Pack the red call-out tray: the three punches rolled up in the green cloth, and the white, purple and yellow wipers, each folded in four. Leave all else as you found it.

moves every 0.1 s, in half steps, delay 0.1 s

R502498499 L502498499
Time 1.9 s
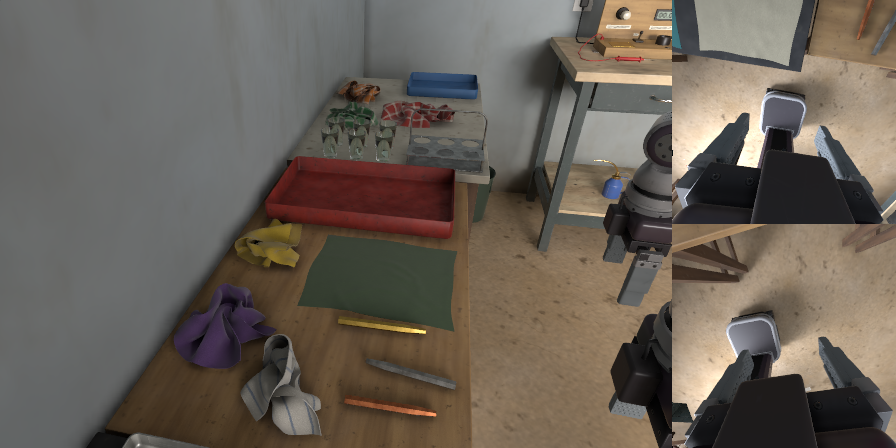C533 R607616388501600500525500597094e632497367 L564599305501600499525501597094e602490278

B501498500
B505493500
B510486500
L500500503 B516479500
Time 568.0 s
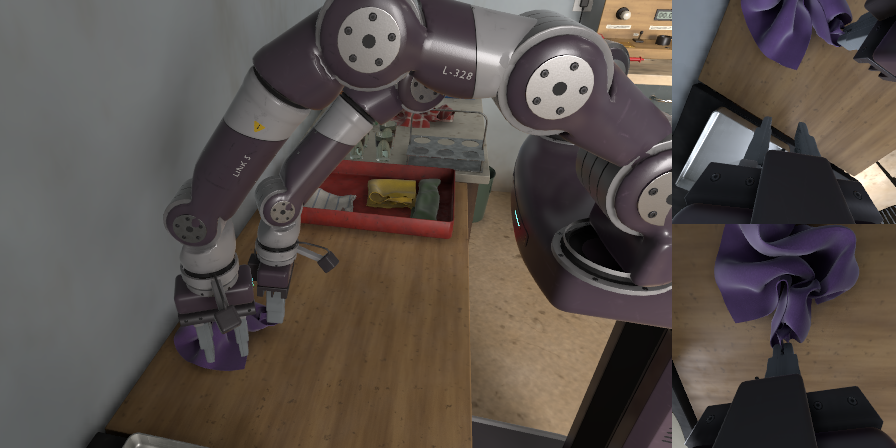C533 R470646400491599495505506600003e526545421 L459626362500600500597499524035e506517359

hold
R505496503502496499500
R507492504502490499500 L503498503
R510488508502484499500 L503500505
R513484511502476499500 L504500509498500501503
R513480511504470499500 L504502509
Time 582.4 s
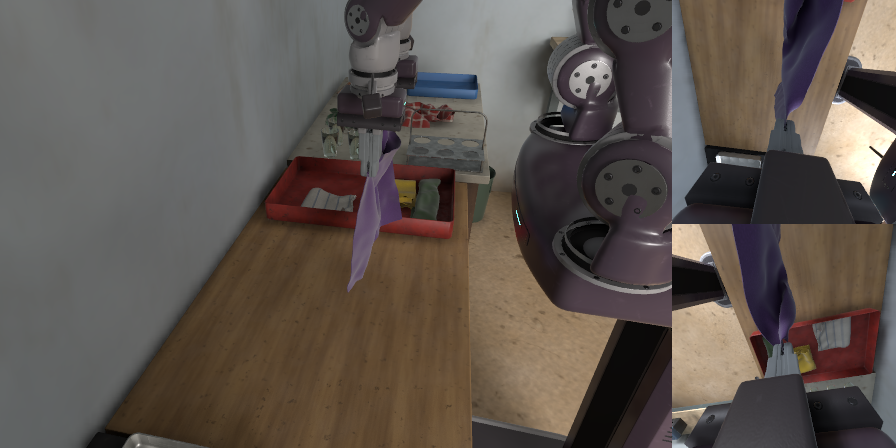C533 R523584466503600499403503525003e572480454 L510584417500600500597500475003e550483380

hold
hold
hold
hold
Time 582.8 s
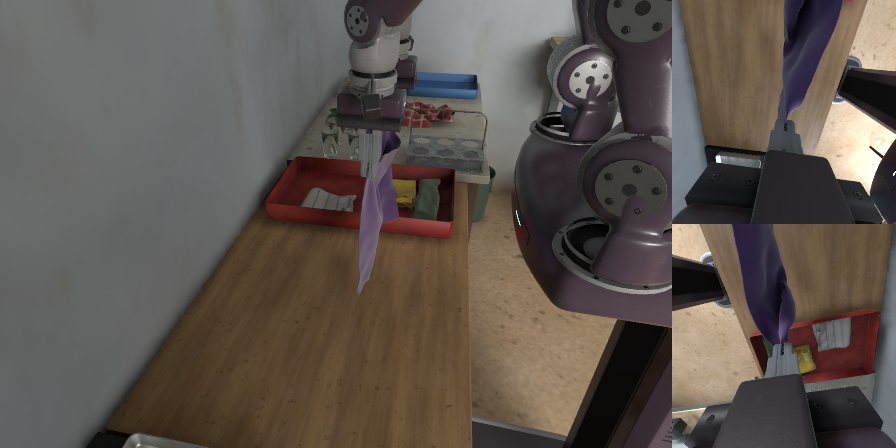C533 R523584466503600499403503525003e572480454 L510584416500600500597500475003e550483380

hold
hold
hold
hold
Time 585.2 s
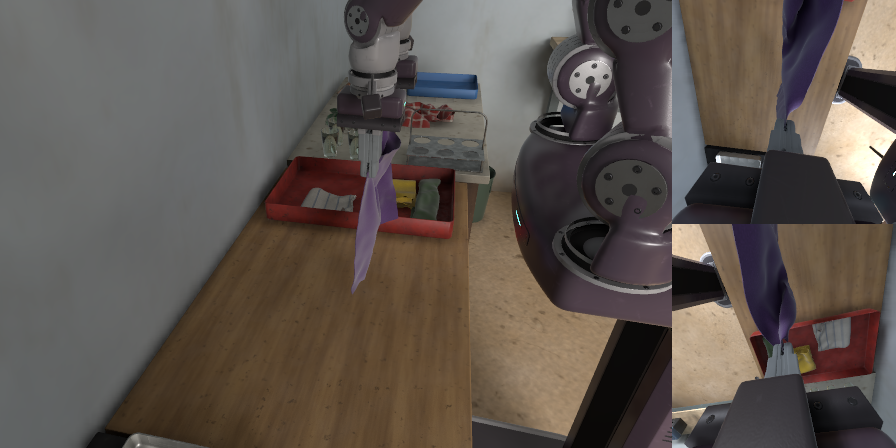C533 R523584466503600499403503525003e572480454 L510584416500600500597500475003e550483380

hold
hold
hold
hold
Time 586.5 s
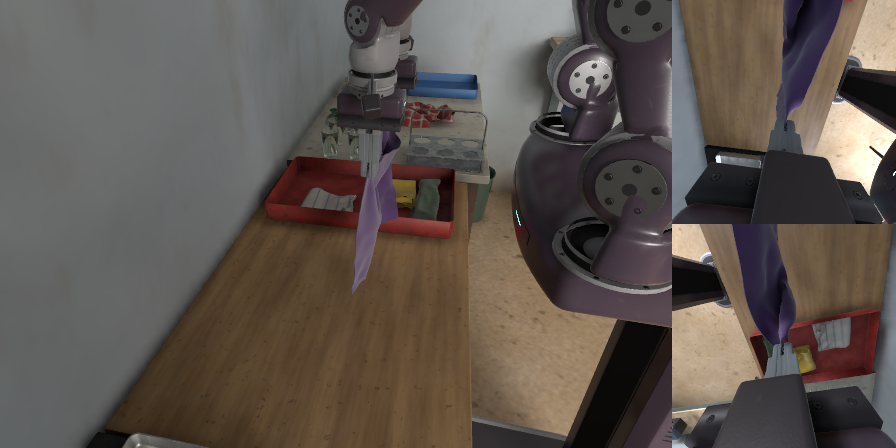C533 R523584466503600499403503525003e572480454 L510584416500600500597500475003e550483380

R506500498 L503500497
R508502498 L507504494
R510504497 L508504492
R510506497 L510506491499500498500
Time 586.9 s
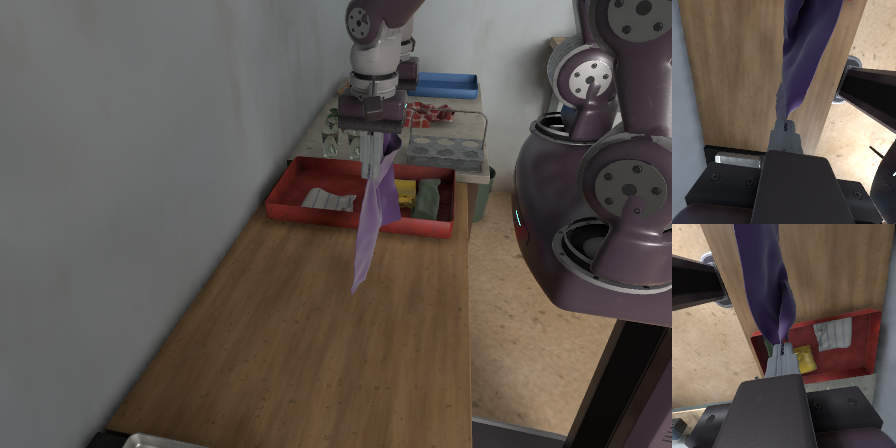C533 R524584466503600499403503525003e572480454 L511585416500600500597500475003e550483379

R512508497499500498500 L510506489498500499500
R514508496 L510508489
R514508498 L511508489
R514508498 L512508491
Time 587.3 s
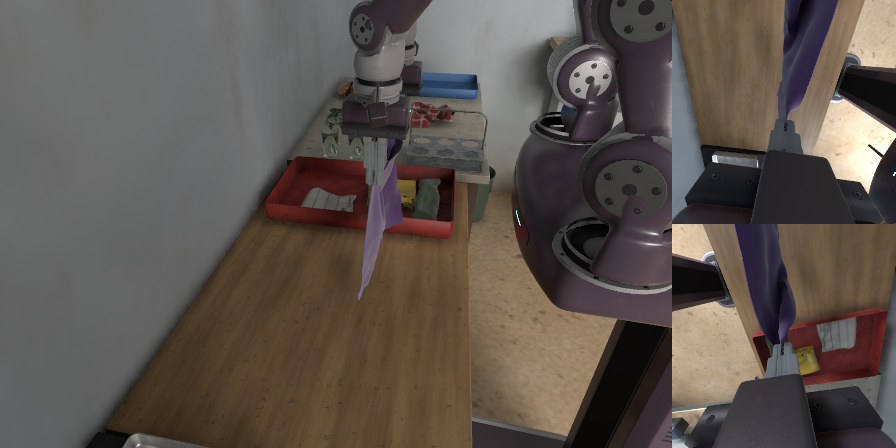C533 R526587466504600498403504525003e572481454 L513587414501600499597499475003e550483379

R514508496 L512506491499500498500
R512506497501500498500 L510506491
R510506497 L508506492
R508504498 L506504492
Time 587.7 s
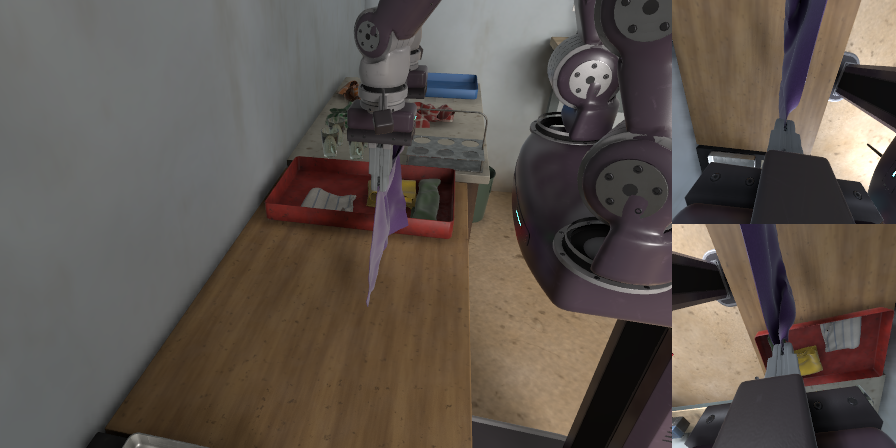C533 R529589466505600499403505525003e572481454 L515589412501600499597498475003e551483379

hold
R504498499
hold
hold
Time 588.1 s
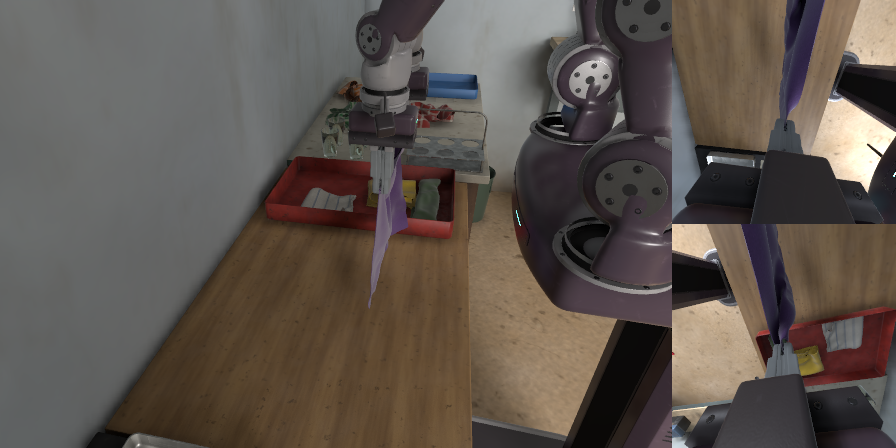C533 R529589465505600499403505525003e572481454 L515589412501600499597498475003e551482379

hold
hold
hold
hold
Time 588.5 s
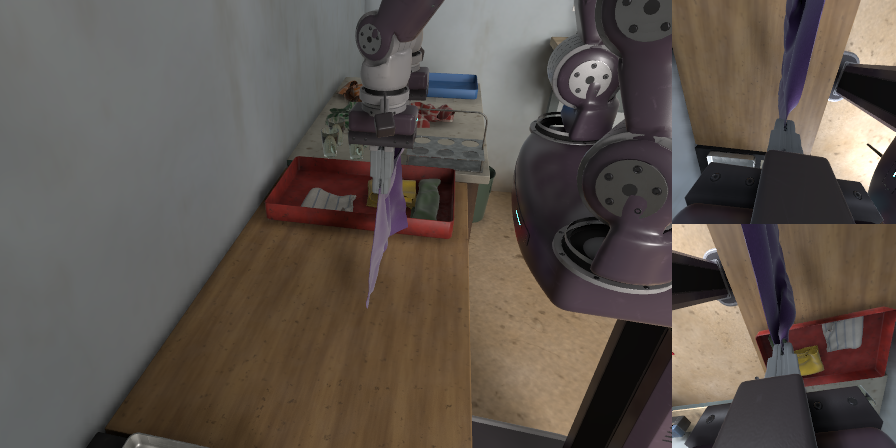C533 R529589466505600499403505525003e572481454 L515589412501600499597498475003e551482379

hold
hold
hold
R499502498 L501502498
R498506499 L499506498
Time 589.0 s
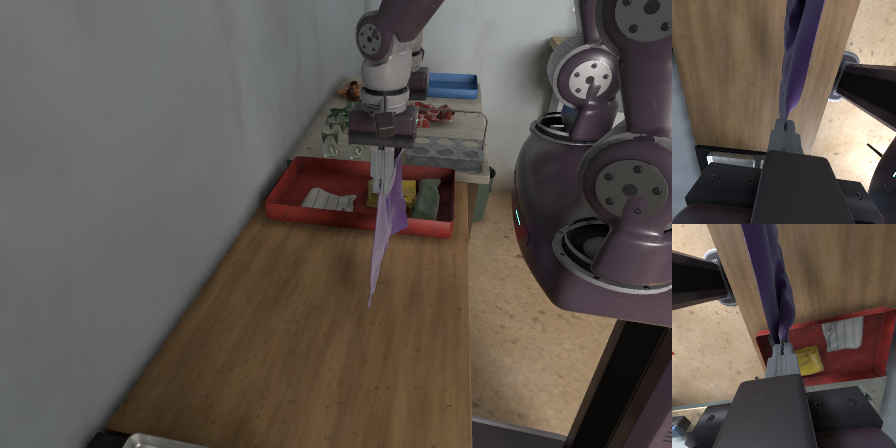C533 R529589466505600499403505525003e572481454 L515589412501600499597498475003e551482379

R494512502 L494512500498500501500
R490516503 L490516501
R485520504 L486520502
R480522503 L480522503
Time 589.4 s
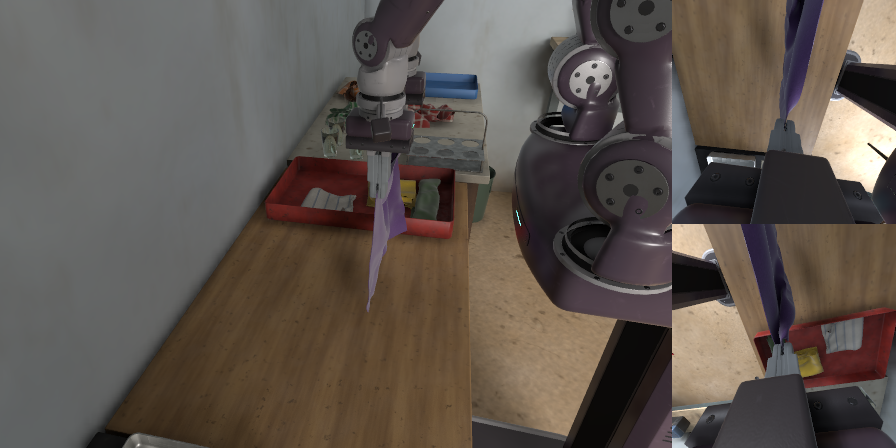C533 R528591466505600499403505525003e569482455 L514591412501600498597498475003e549484380

R472522505501498502500 L470522506
R465520507501498504500 L465522507503500503500
R457518509501500504500 L457520509
R449516511502500506500 L451516511503498503500
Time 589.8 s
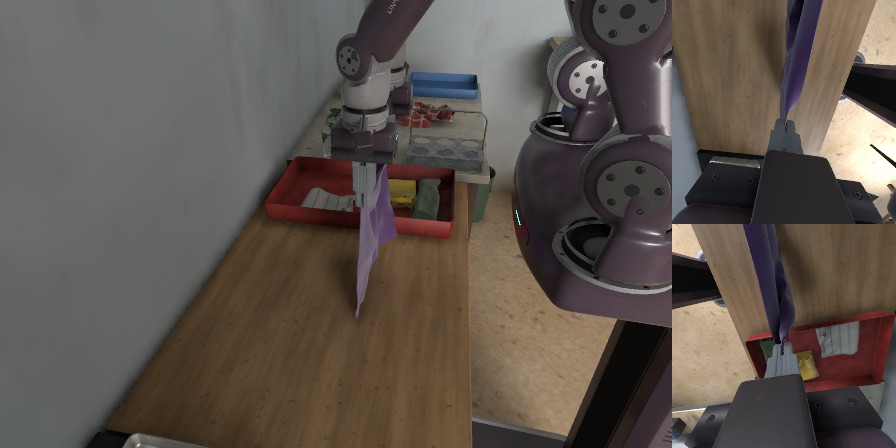C533 R521597467505600499403505525003e562486456 L507597413501600499597498475003e543488383

R446516514 L445516512503498505500
R448518514501500504500 L445516512
R450520513502500506500 L447518512502500506500
R449520511502500506500 L452520513
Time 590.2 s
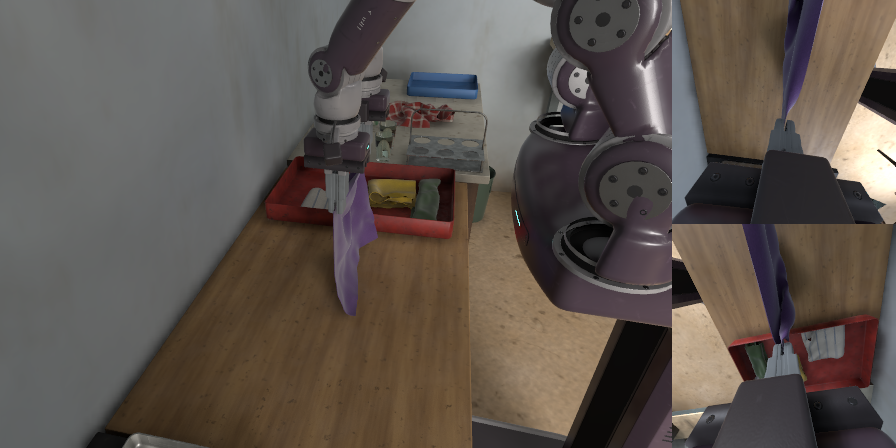C533 R511600470503600499403503525003e554492459 L497601416499600500597501475003e536494386

R453524510502500506500 L456524512503500505500
R457528511 L457530509
R461532510501500504500 L461534508503500503500
R461536508502500506500 L461536508501500504500
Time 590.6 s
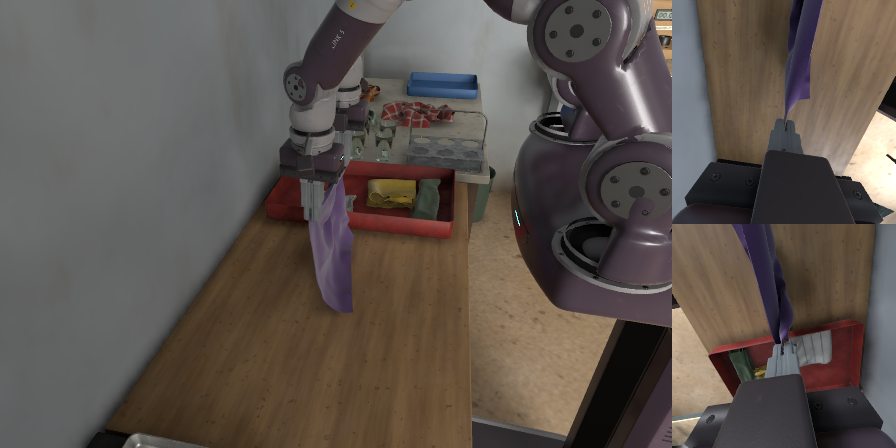C533 R499607473500600500403500525003e546499461 L486607419497600502597503475003e529501389

R463536508 L463536508502500506500
R465536509501500504500 L463536508
R465536509502500506500 L463534510503500503500
R463536510 L463536510503500505500
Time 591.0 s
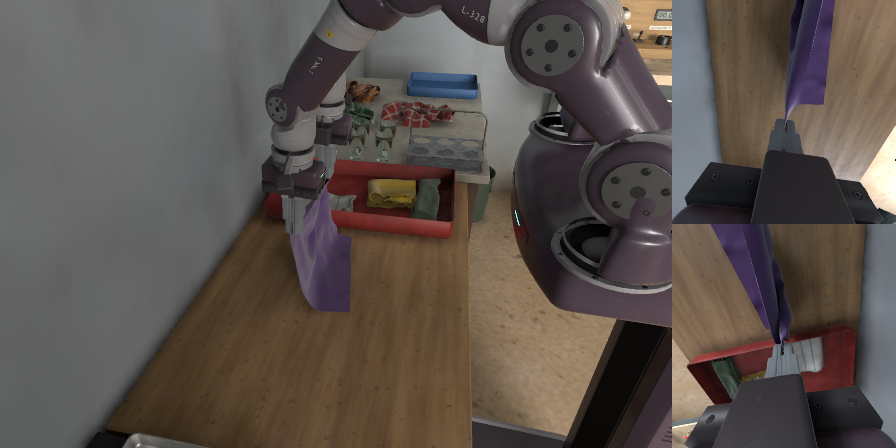C533 R491615475497600500403497525003e540508463 L477615421495600502597505475003e522509391

R463536508501500504500 L463536508
R463534508501500504500 L465536507503500503500
R467532509502500506500 L469532506503500503500
R473526507 L473526507
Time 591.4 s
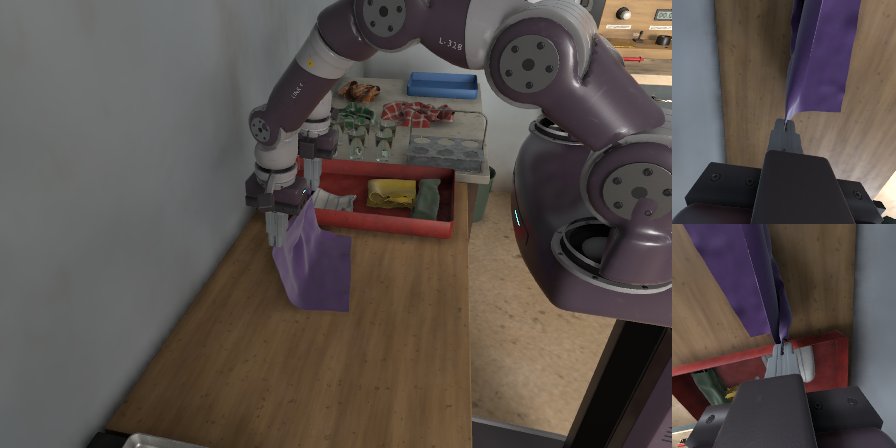C533 R482623477495600501403495525003e534517464 L469624423493600504596508475003e517519393

R483518505 L481516505501500504500
R490510503 L488510503
R496504501
L501500498
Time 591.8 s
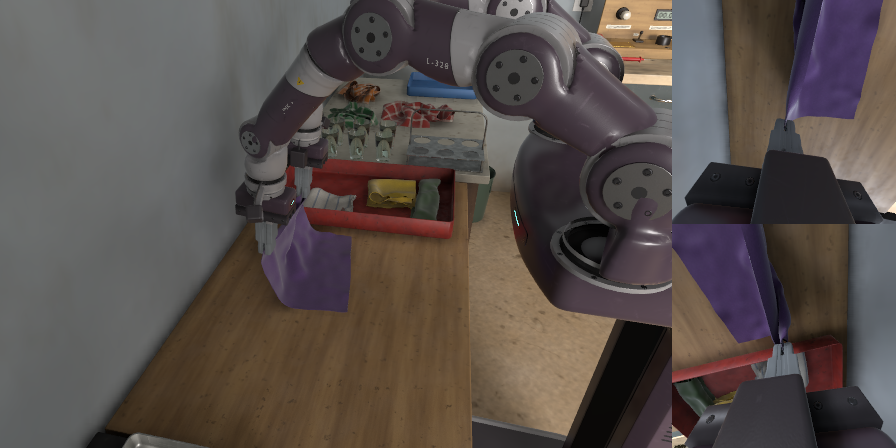C533 R478628479493600501403493525003e531523465 L464628424492600505596509475003e514525394

hold
hold
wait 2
R501498498501504502500
R501498498501508502500
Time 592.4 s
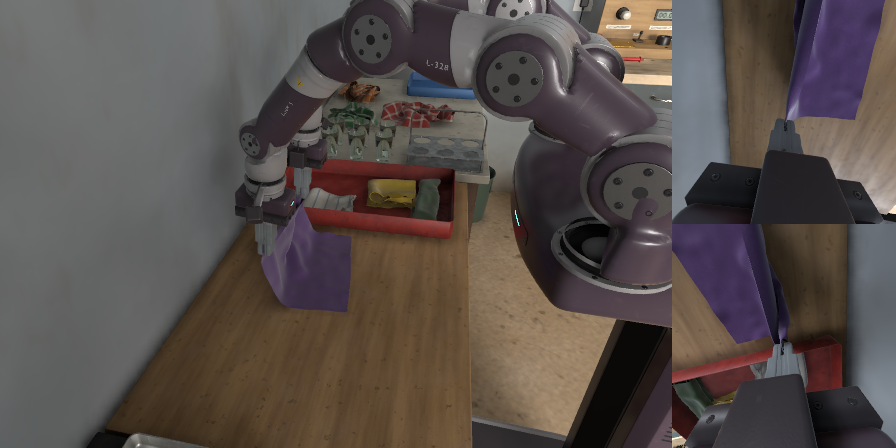C533 R477628479493600501403493525003e531523465 L464628424491600505596510475003e514525394

R501496498500516500500
R501496498498524501500
R501498496498532501500
R501498496498536501500
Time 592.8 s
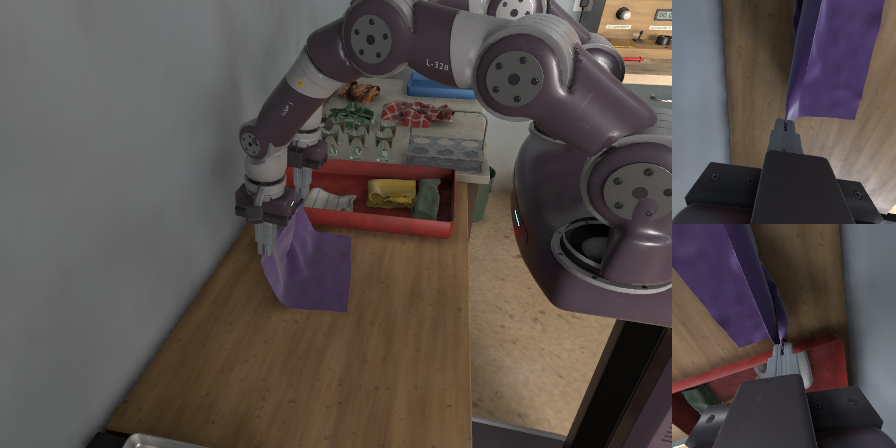C533 R477628479493600502407493536003e531523465 L464628424491600505596510475003e514525394

R501498496498538501500
R501498498496538501500
R501498498496538501500
R501498498496538501500
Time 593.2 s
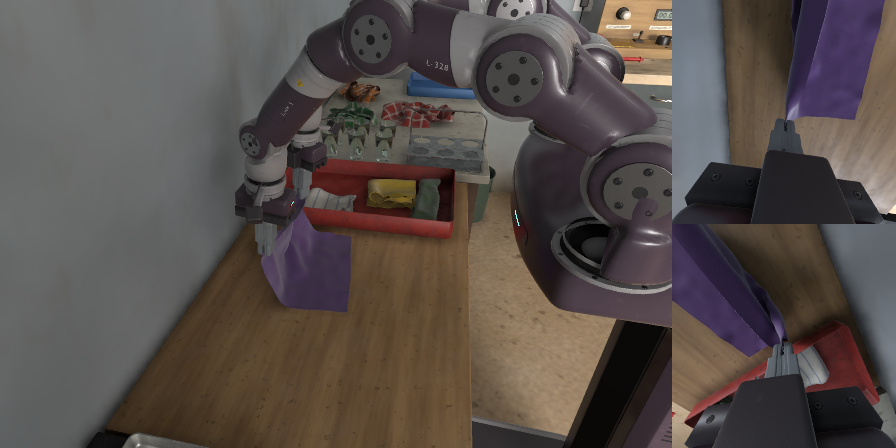C533 R477628478493600502421493561003e531523464 L464628424491600505596510475003e514525394

R503498495498536501500
R503498495498538501500
R501498496496538501500
R501498498496538501500
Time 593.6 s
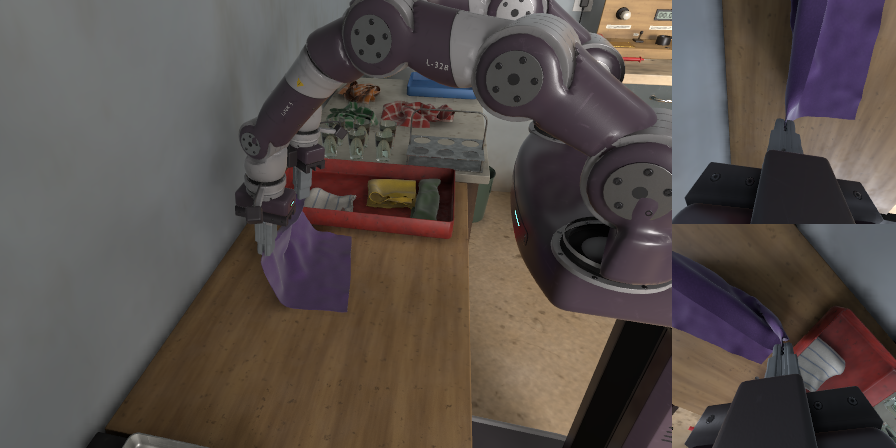C533 R477628477493600502441494581003e531523464 L464628424491600505596510475003e514525394

R501498498498536501500
R501498496498536501500
R501498496496538501500
R501498496496538501500
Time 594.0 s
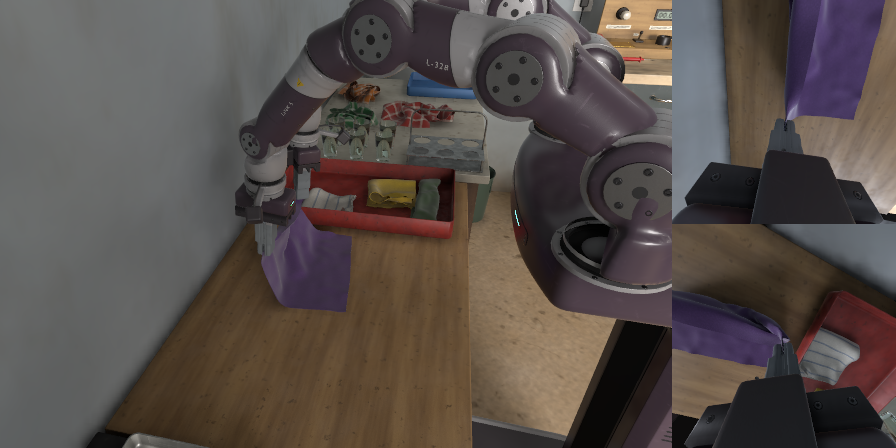C533 R477628477493600502466496594003e531523464 L464628424491600505596510475003e514525394

R501498498498538501500
R501498498498536501500
R501496496496538501500
R501496496496538501500
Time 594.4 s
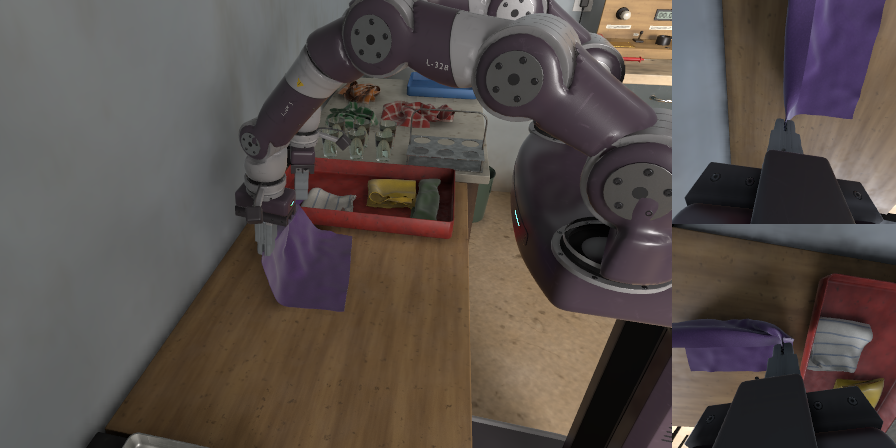C533 R477628477493600502494497600003e531523463 L464628424491600505596510475003e514525394

R501498496498532501500
R501498498498526501500
R501498498498520501500
R501498498500514500500
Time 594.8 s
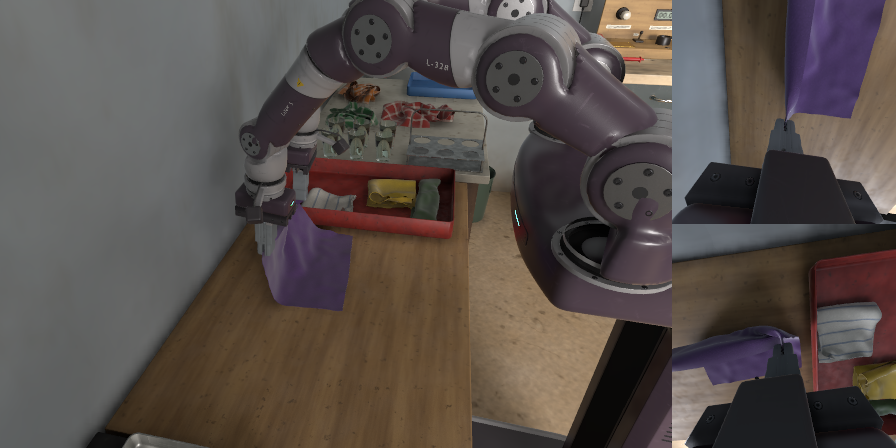C533 R477628476493600502518499598003e531523463 L464628424491600505596510475003e514525394

hold
R502498499500502500500
hold
hold
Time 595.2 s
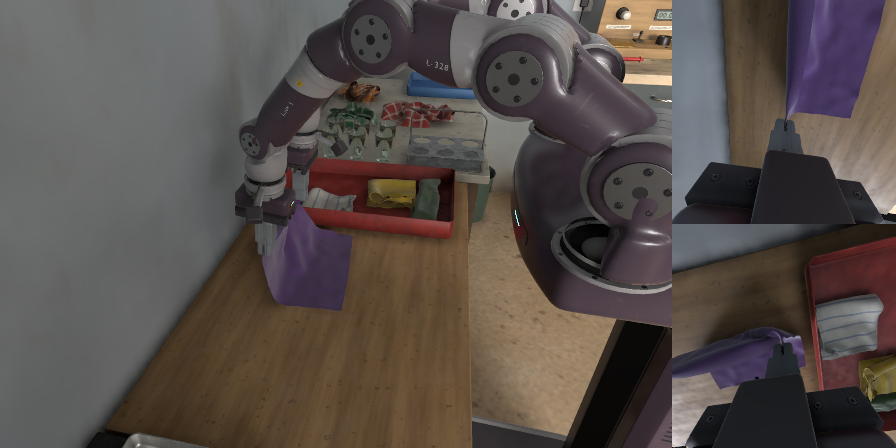C533 R477628476493600502524500597003e530523463 L464628424491600505596510475003e514525394

hold
R505498497 L506500498500498500500
R508500498 L512502497
R514502498499500498500 L519504495499496498500
R520504497499498498500 L527508493499496496500
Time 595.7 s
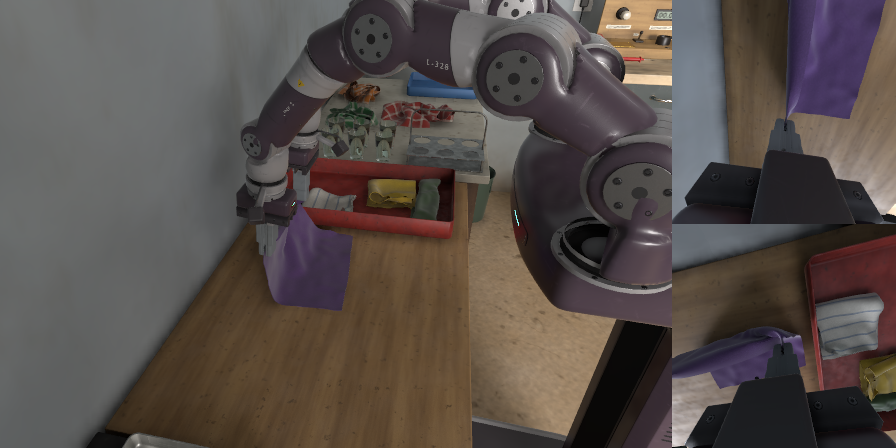C533 R477628476493600502524500597003e531523463 L465629424491600505597510476003e514525394

R524508496499496498500 L531510492499496496500
R526510495499498496500 L535512491498494494500
R528512495499498496500 L537516492497494495500
R530514496499496496500 L535518493497494495500
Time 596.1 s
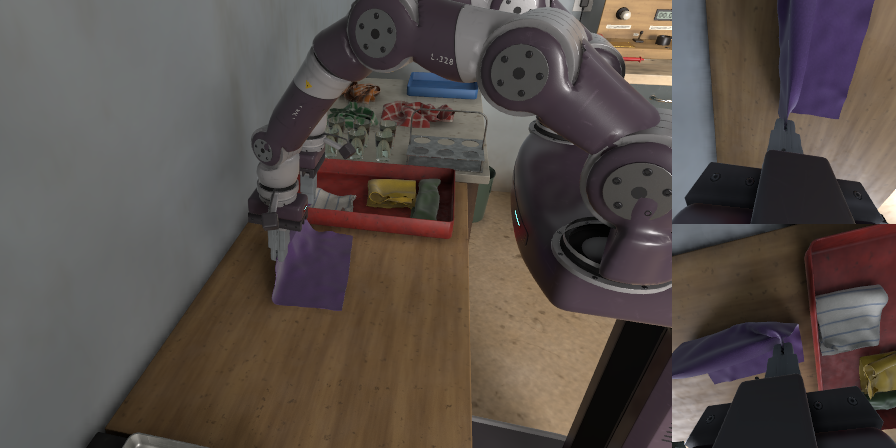C533 R482630475495600501523500597003e531523463 L471631423494600504598506479003e516523394

R532518496 L535518491499494496500
R533520493499498496500 L535520491499496496500
R533520493 L533522491497496497500
R531520494501498498500 L533524491497496495500
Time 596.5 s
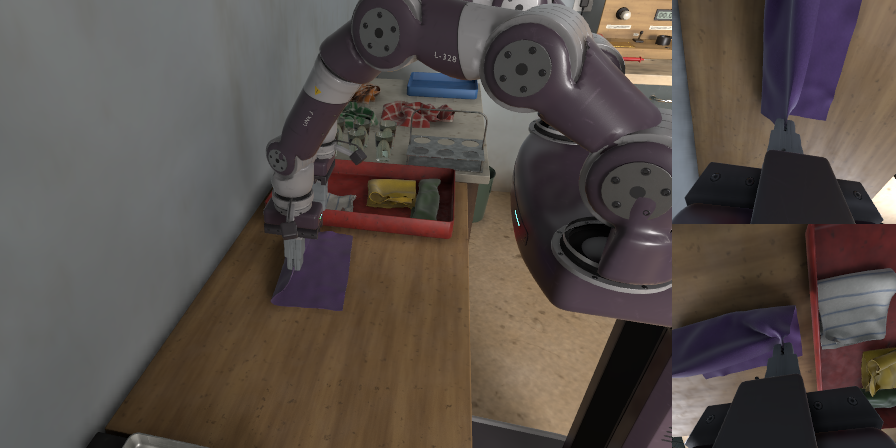C533 R488635474498600500520500598003e532523464 L478636421497600502598503483003e517524396

R531524494501498496500 L531524492497496495500
R530524494499498496500 L527524493497496495500
R528528495499498496500 L525526493497496495500
R524528496498498494500 L525528493497496495500
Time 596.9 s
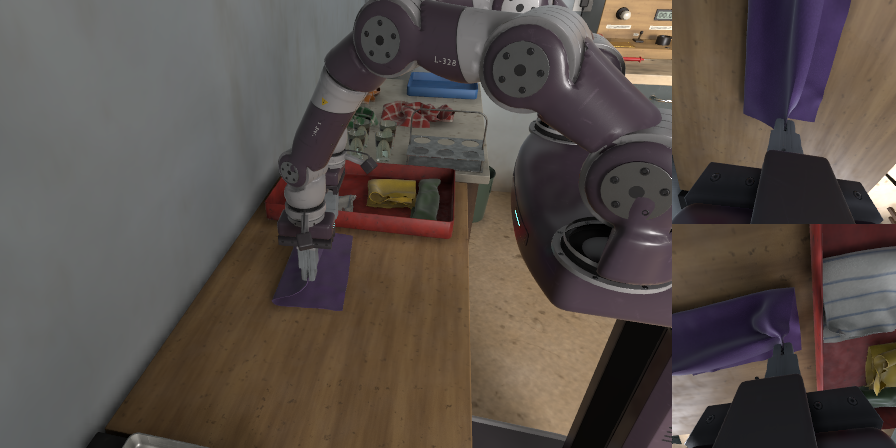C533 R494639473500600500519500598003e532524464 L484640420500600500599500485003e517526397

R519526495 L523526494497496495500
R517522495499498496500 L519522495497496497500
R514516496 L514514496498498499500
R510510497 L510508497
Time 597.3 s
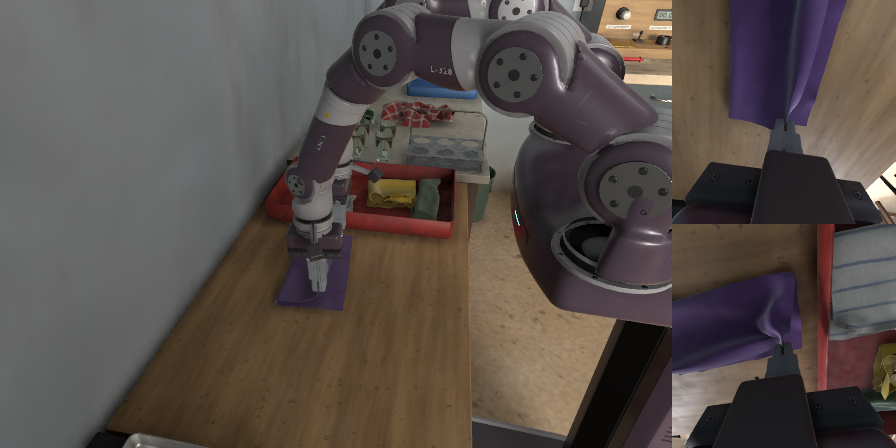C533 R499646472504600499517501599003e531528464 L489647419504600497599495489003e517530399

R506504498 L506504498499500498500
L501500498
hold
hold
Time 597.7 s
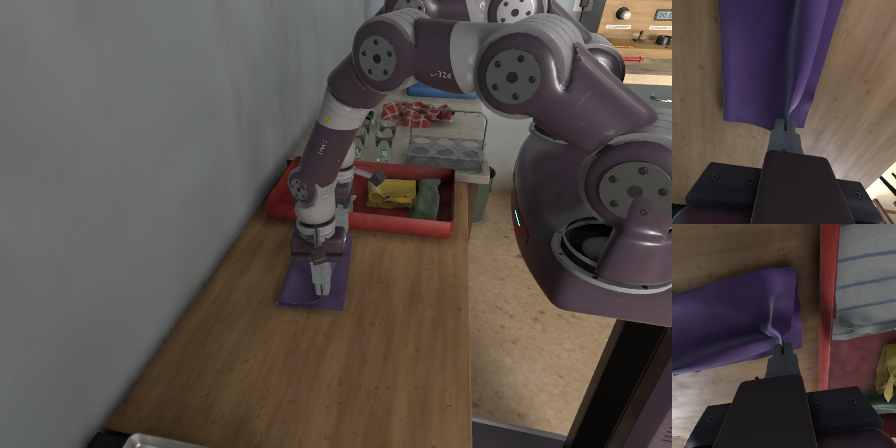C533 R500648472504600499517501599003e531529464 L490649419506600496599494489003e517532399

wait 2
R502500499 L504500499
R504502499
R506504498 L505504497
R506506498 L507506496498498499500
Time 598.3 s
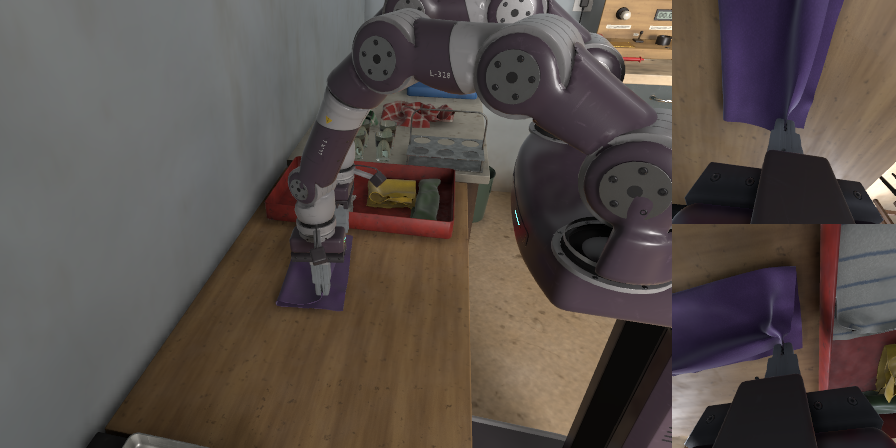C533 R500648472504600499517501599003e531530464 L490649419505600496599494489003e517532399

R506508498501500498500 L509506496
R506508500 L509506496499500498500
R504506499500500500500 L507504496
R504502499 L505502497
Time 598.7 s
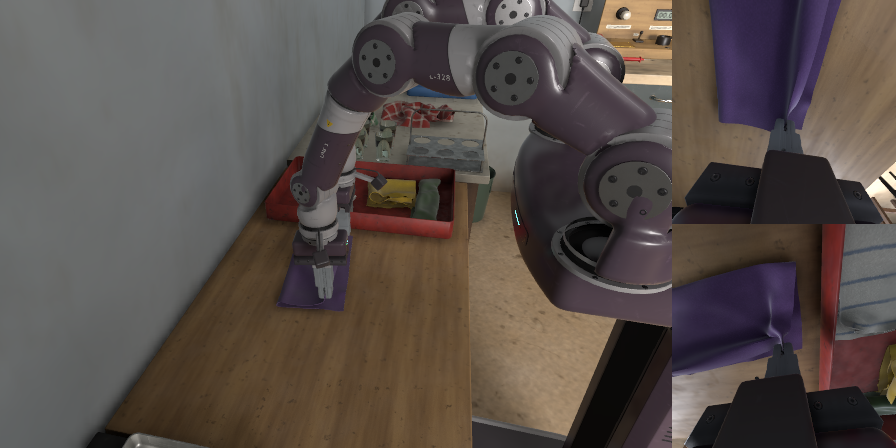C533 R501650472506600499517500599003e530531464 L492650418507600495599493489003e517533400

hold
hold
hold
R500498500500500500514 L503498497498500501514
R501498502500500500513 L506498498498500501515
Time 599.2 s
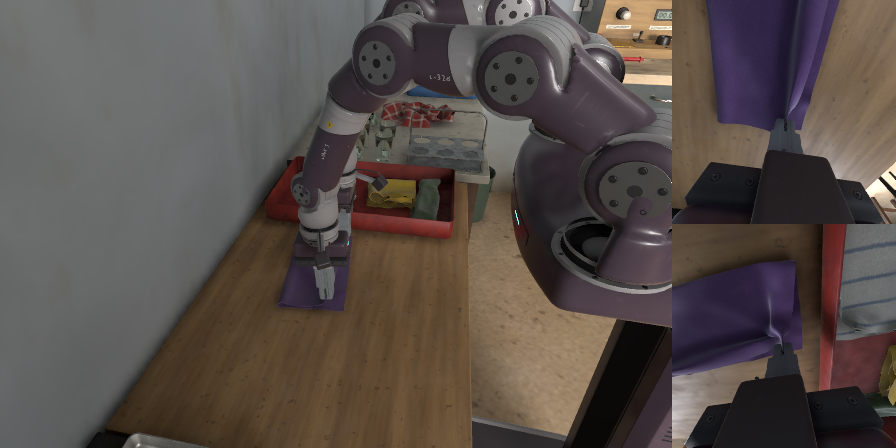C533 R501650472505600499517501599003e530531465 L492651418507600495599493489003e517533400

L510498497
R502498501500500500514 L514498496500500500515
R502498501 L515496496
R501494502501500502513 L517492495500500500508
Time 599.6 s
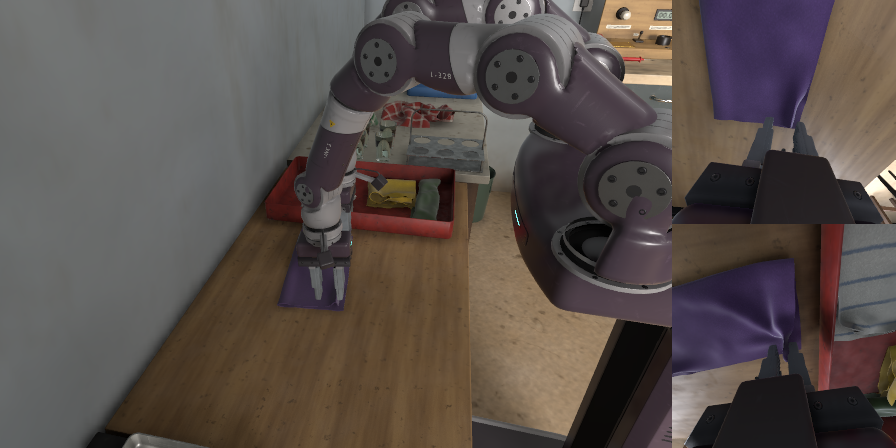C533 R501650472505600498517501599016e530532465 L493651418507600494599493489031e518532400

R497488503 L515486496
R495480503 L514478496
R494474502 L509472496
R492470502501500502500 L507468494499500498503
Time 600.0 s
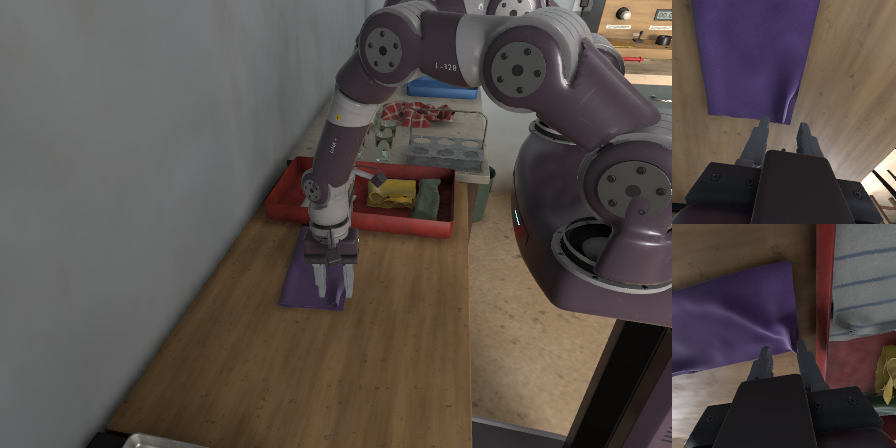C533 R500648473505600498517501599036e531530465 L497648417507600494599493489041e519529400

R492472502 L505468495
R494476502502500501503 L505472495500500500500
R496482499 L503480495
R498486499500500500500 L503486497
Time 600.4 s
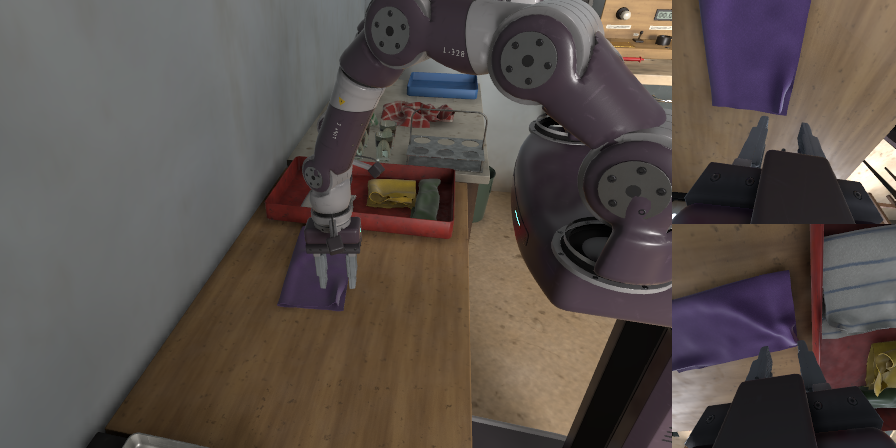C533 R498643474503600499516500599039e532526465 L498642416507600494599492489044e521523399

hold
L502496499
hold
hold
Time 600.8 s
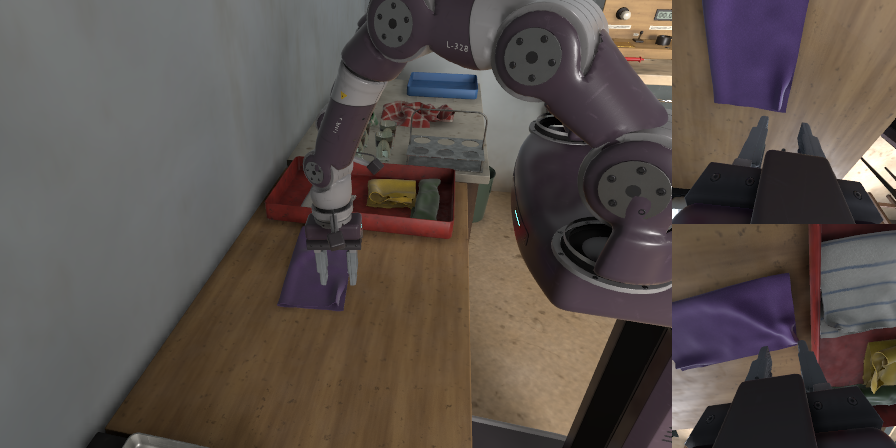C533 R498641474504600499516500599039e532525465 L498640416507600494599492489044e521522398

R498500499 L502492493500500500503
R494502502499502502500 L503482489501500502508
R489506505 L506470482502498501500
R485512506497502503500 L510460475502498501507
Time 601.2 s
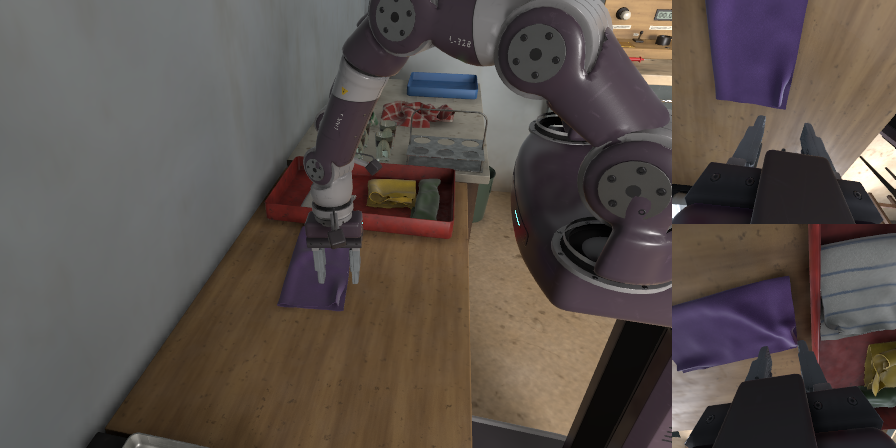C533 R497642475503600498517501598039e532526465 L498638415506600495599493489052e522520398

R483514507497502505500 L510450468501496502500
R484516508497502505500 L511444462501494504506
R485518506497500505500 L512444453503492503500
R490520503 L513446447502492501505
